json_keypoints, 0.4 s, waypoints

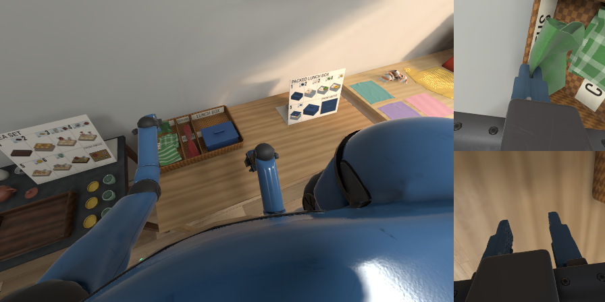R 382 -260 883, 26 0 -96, 96 0 26, 47. L 803 152 924, 72 1 -70, -70 -1 -72, 3. Base. Camera 94 -24 1597, 49 -18 -85, -35 -94 0
{"right": {"points": [350.0, -260.3, 998.9, 349.2, -260.1, 874.3, 413.8, -259.9, 891.9]}, "left": {"points": [717.5, 151.5, 1007.5, 795.6, 152.4, 915.8, 811.3, 152.6, 931.9]}, "base": [0.0, 0.0, 0.000]}

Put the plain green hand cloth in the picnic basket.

{"right": {"points": [349.9, -260.2, 998.9, 349.1, -260.1, 874.3, 413.7, -259.9, 891.9]}, "left": {"points": [731.4, 151.4, 969.8, 813.5, 152.5, 881.7, 827.0, 152.6, 896.5]}, "base": [0.0, -0.2, 0.000]}
